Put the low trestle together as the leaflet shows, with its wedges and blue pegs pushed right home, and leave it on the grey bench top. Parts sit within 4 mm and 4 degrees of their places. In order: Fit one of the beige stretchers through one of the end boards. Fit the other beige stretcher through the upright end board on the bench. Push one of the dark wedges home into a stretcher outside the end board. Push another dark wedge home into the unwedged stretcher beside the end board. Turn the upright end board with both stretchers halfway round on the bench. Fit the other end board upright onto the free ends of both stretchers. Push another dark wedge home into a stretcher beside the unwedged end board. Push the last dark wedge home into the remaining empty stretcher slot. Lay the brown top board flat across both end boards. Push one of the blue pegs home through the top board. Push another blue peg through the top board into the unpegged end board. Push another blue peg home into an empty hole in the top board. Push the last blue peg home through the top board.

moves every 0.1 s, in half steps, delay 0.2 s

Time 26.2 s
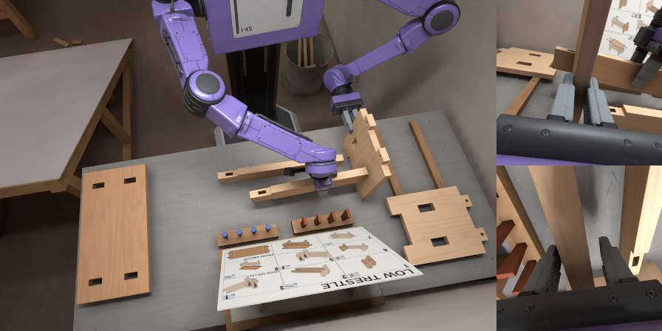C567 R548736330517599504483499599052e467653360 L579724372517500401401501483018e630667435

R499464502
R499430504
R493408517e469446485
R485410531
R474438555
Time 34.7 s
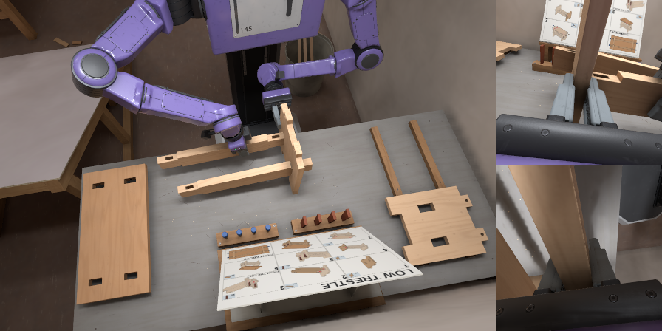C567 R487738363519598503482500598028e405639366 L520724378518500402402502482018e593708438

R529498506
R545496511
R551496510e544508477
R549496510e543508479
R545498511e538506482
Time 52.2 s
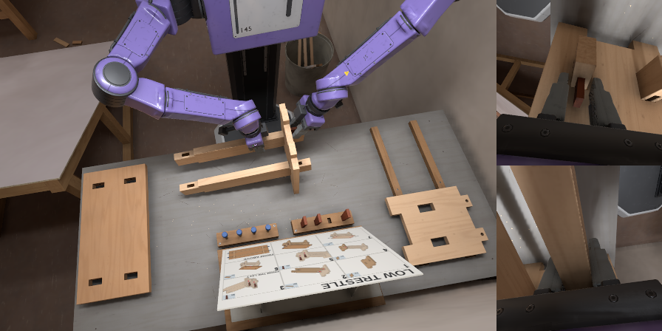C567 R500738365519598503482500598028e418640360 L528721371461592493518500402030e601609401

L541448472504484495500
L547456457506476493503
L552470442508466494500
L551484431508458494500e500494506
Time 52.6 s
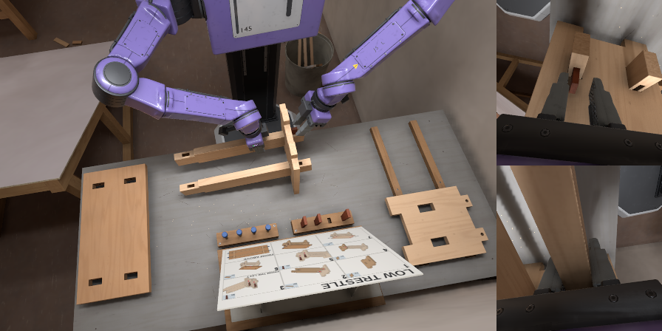C567 R500738365519598503482500598028e418640360 L533713368463593491524500403030e606606407

L548496426505454495500e489494495
L546506426502452494500e479492486
L544510425499452496500e470490481
L542514427499450498500
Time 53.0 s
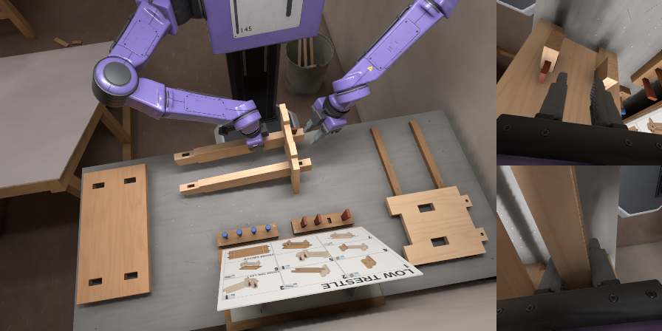C567 R500738365519598503482500598028e418640360 L541711357469594488546503411033e606605407

L541516428499450498500
L541516428499450498500
L539520430499452498500
L539522430499452498500
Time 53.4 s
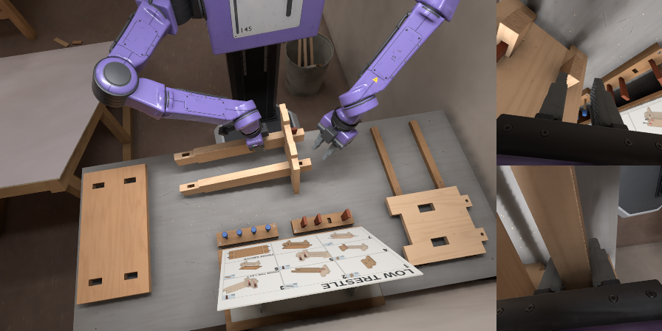C567 R500738365519598503482500598028e418640360 L547713346474595480566503425033e601604404

L536524431498452499500
L536524431496450499500
L534526433496450499500
L535528435496450499500
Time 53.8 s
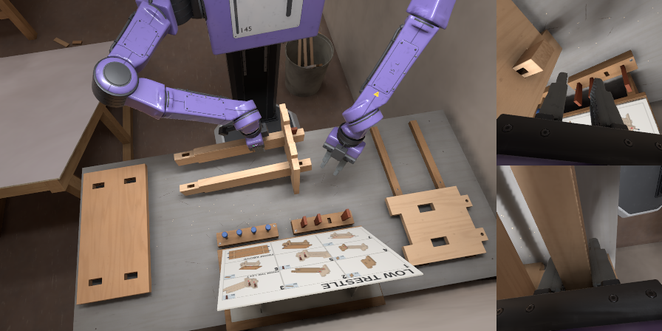C567 R500738365519598503482500598028e418640360 L554717332483595473586502449033e592605398

L535528435496452499500
L535528435496452499500e453530466
L535528435494452498500e453534466
L534530439494452498500
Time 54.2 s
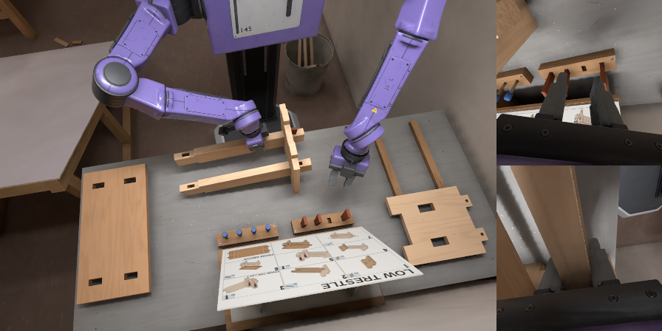C567 R500738365519598503482500598028e418640360 L559721323490595469596501473033e585608393

L530530444494454498500
L528528452494460498500
L521520462496468501500
L515514475496478501500
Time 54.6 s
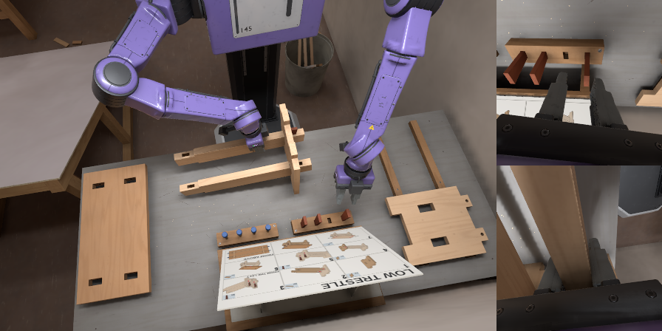C567 R500738365519598503482500598028e418640360 L565727311501594465600500503033e576616387

L508508486
L504504495498494499500
hold
hold
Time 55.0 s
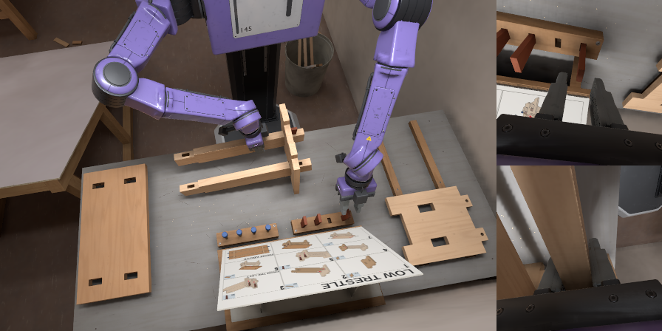C567 R500738365519598503482500598028e418640360 L567729306505593463599500515033e574619385

hold
L502514501
L504528501
L504540501
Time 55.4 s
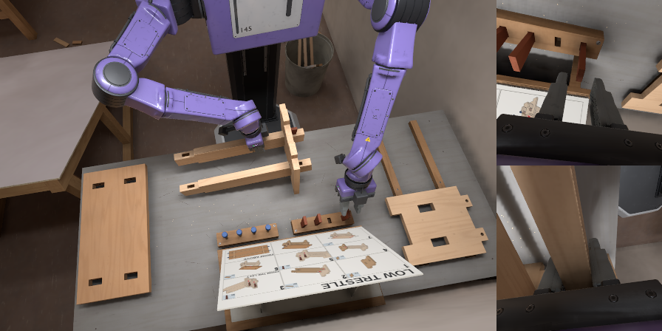C567 R500738365519598503482500598028e418640360 L567729306506593463599500516033e573619385

L502542501
L499536502
L499528502
L500516500
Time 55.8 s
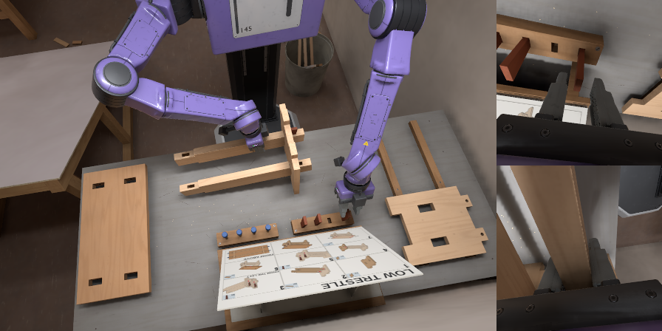C567 R500738365519598503482500598028e418640360 L567736306506593464599500516033e573624383

L499510502
hold
hold
L502500501
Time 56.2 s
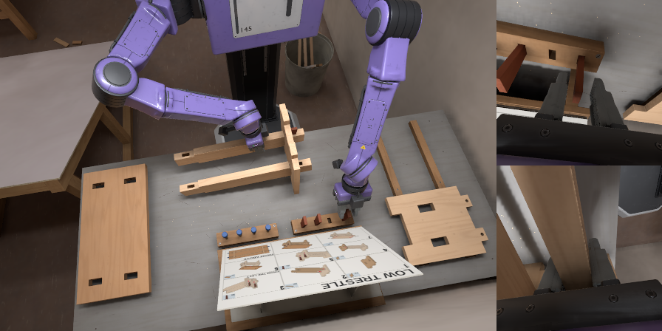C567 R500738365519598503482500598028e418640360 L567739306506593463599500516033e572626383

L502500501500502500467
hold
hold
hold
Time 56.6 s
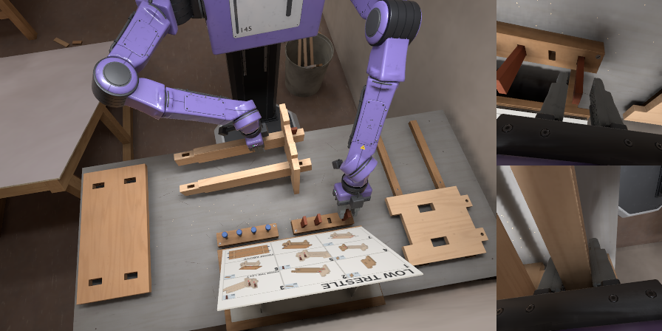C567 R500738365519598503482500598028e418640360 L567739306506593463599500516008e572626383

L499494502
L499474502502500499500
L498450501504502499500
L491432504511508499500
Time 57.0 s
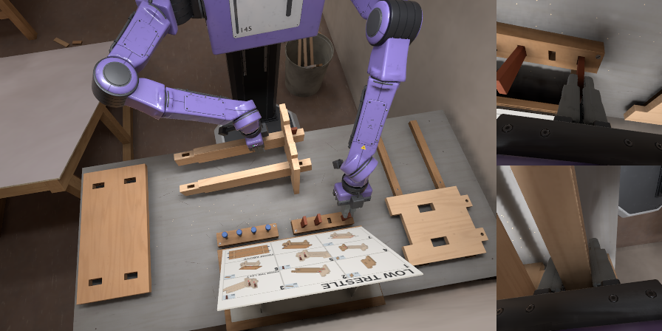C567 R500738365519598503482500598028e418640360 L567738306506593464599500515008e573625383

L485428508517516499500
L478432512521526498500
L473438515521534498500
L467442522519540499500
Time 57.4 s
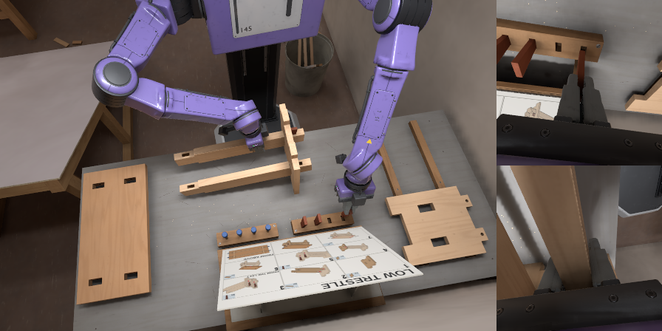C567 R500738365519598503482500598028e418640360 L565727307504595470600498508008e576619385

L465448528514544502500
L466454532510546503500e540480520
L465458534505548504500
L465462536501548504500
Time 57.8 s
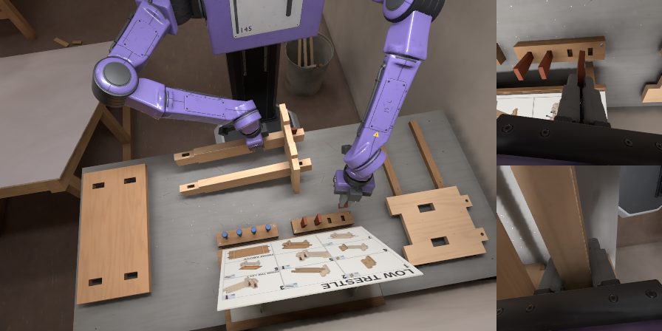C567 R500738365519598503482500598028e418640360 L560718311498598479599498484008e582615388

L464462538498550506500
L464464538498548506500
L464464538498548506500
L466464540496548505500
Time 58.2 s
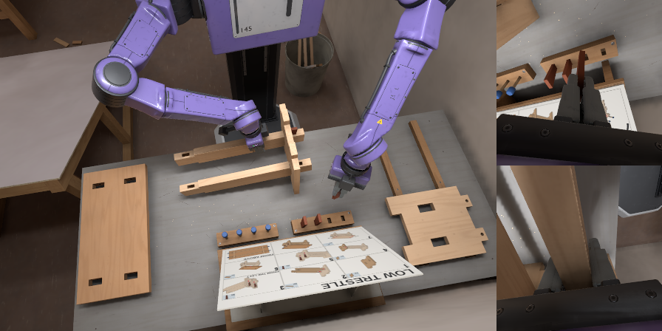C567 R500738365519598503482500598028e418640360 L554712317490597480590500457008e588612392

L466464540496548505500
L465464542496548505500
L465466542496548505500
L465468542496548505500
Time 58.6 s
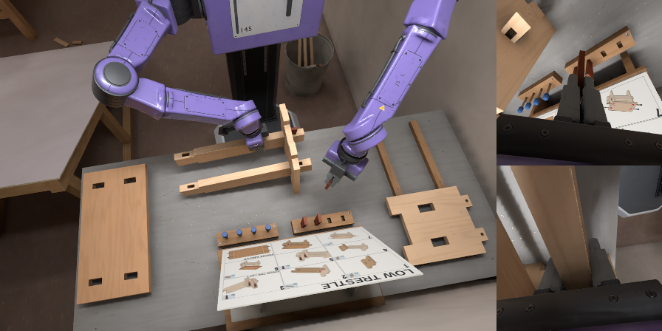C567 R500738365519598503482500598028e418640360 L548706324482597482575502434008e594609396

L465468542496550505500e538506521
L465472544496550505500
L467474545496548505500
L466480547496548507500
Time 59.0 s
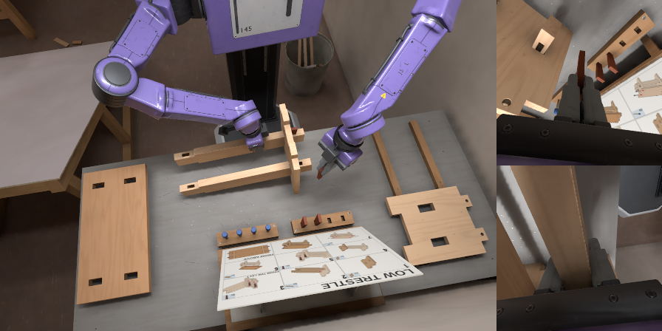C567 R500738365519598503482500598028e418640360 L543701330476596485556501417008e598609399

L465486550496546507500
L464498548496544505500
L465506544496538505500
L468518533497530503500
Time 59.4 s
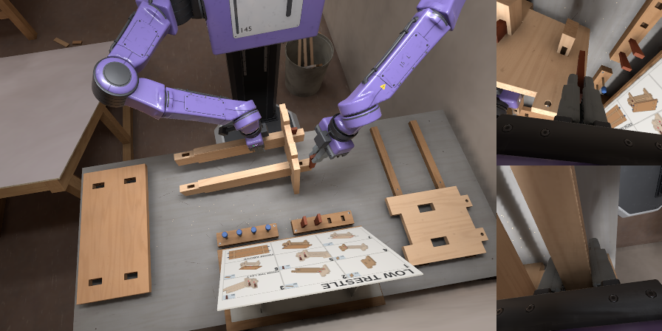C567 R500738365519598503482500598028e418640360 L537698338469594491529501404008e604611401

L471522523499520502500
L478520511
L484516504
hold
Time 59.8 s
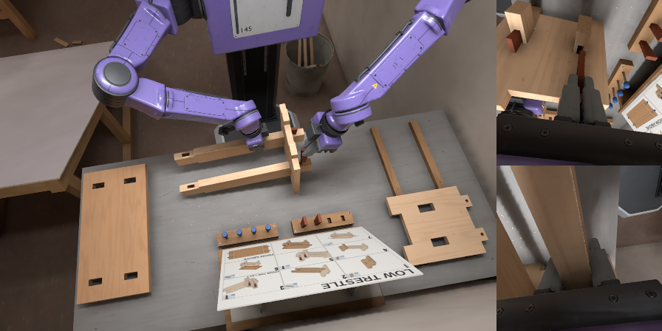C567 R500738365519598503482500598028e418640360 L532701343466594495515500401008e603613400

hold
hold
hold
hold
L499504502
